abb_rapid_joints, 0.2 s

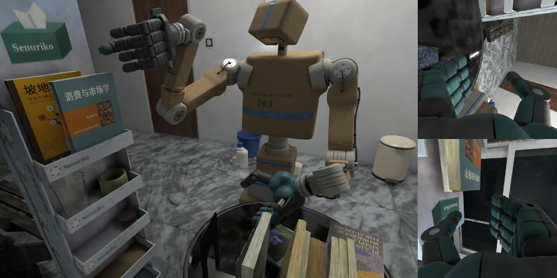R joints 63 35 123 3 -108 -66, 644 -316 1265, 94 -29 -18, 29 96 -4, 70, tips 0 -76 181, 43 20 183, 14 20 183, -14 20 183, -43 20 183. L joints 30 8 90 67 -106 109, 494 16 765, -17 -79 -58, -12 -57 81, 89, tips 0 59 181, 43 -56 184, 14 -56 184, -14 -56 184, -43 -56 184. Torso joints 377. Camera 1129 180 1278, -81 -42 -40, -44 90 -6
T_ROB_R: MoveAbsJ [63.4,35.0,123.3,3.1,-108.2,-66.2], vmax, fine, tool0;
T_ROB_R: g_MoveTo 69.7;
T_ROB_R: Set_thumb [0.0,-75.8,180.7];
T_ROB_R: Set_index [42.7,19.6,183.4];
T_ROB_R: Set_middle [14.2,19.6,183.4];
T_ROB_R: Set_ring [-14.2,19.6,183.4];
T_ROB_R: Set_little [-42.7,19.6,183.4];
T_ROB_L: MoveAbsJ [29.8,8.0,90.2,67.3,-106.2,108.6], vmax, fine, tool0;
T_ROB_L: g_MoveTo 89.4;
T_ROB_L: Set_thumb [0.0,59.1,180.8];
T_ROB_L: Set_index [42.7,-56.1,183.6];
T_ROB_L: Set_middle [14.2,-56.1,183.6];
T_ROB_L: Set_ring [-14.2,-56.1,183.6];
T_ROB_L: Set_little [-42.7,-56.1,183.6];
Set_torso [377.3];

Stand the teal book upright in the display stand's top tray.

T_ROB_R: MoveAbsJ [63.7,22.3,126.5,-11.0,-108.1,-74.4], vmax, fine, tool0;
T_ROB_R: g_MoveTo 70.2;
T_ROB_R: Set_thumb [0.0,-75.8,180.6];
T_ROB_R: Set_index [42.7,19.2,183.2];
T_ROB_R: Set_middle [14.2,19.2,183.2];
T_ROB_R: Set_ring [-14.2,19.2,183.2];
T_ROB_R: Set_little [-42.7,19.6,183.5];
T_ROB_L: MoveAbsJ [29.8,7.9,90.4,67.2,-106.2,108.7], vmax, fine, tool0;
T_ROB_L: g_MoveTo 90.2;
T_ROB_L: Set_thumb [0.0,59.7,180.8];
T_ROB_L: Set_index [42.7,-55.6,183.6];
T_ROB_L: Set_middle [14.2,-55.7,183.5];
T_ROB_L: Set_ring [-14.2,-56.3,183.8];
T_ROB_L: Set_little [-42.7,-56.3,183.8];
